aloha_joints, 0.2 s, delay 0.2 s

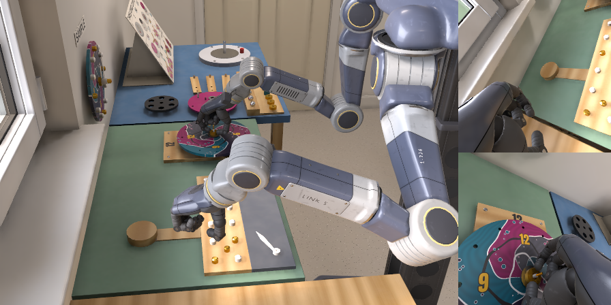R joints 13 6 -19 107 -15 -80 28, 469 -216 29, -1 1 -100, 92 -39 -1, 9, tips 18 30 106, 18 63 108, 7 44 67, -10 40 59, -21 40 53. L joints 86 57 -71 98 76 -78 -30, 447 365 140, 0 0 -100, -85 53 0, 12, tips 17 -28 107, 18 -66 108, 6 -43 74, -10 -40 66, -22 -39 60. Torso joints 595. Base. Camera 358 1080 760, 4 -85 -52, -100 -5 -1
[1.496, 0.994, -1.247, 1.712, 1.328, -1.359, -0.518, 0.12, 0.017, -0.028, 0.107, 0.018, -0.066, 0.108, 0.006, -0.043, 0.074, -0.010, -0.040, 0.066, -0.022, -0.039, 0.060, 0.235, 0.104, -0.340, 1.862, -0.264, -1.397, 0.489, 0.09, 0.018, 0.030, 0.106, 0.018, 0.063, 0.108, 0.007, 0.044, 0.067, -0.010, 0.040, 0.059, -0.021, 0.040, 0.053, 0.595, 0.000, 0.000, 0.000]

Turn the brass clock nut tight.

[1.497, 0.994, -1.247, 1.715, 1.328, -1.359, -0.517, 0.13, 0.017, -0.028, 0.107, 0.018, -0.065, 0.108, 0.006, -0.043, 0.074, -0.010, -0.040, 0.066, -0.021, -0.039, 0.060, 0.066, 0.250, -0.383, 1.708, -0.541, -1.731, 1.174, 0.11, 0.017, 0.028, 0.106, 0.018, 0.065, 0.108, 0.007, 0.043, 0.066, -0.009, 0.040, 0.060, -0.021, 0.040, 0.054, 0.595, 0.000, 0.000, 0.000]
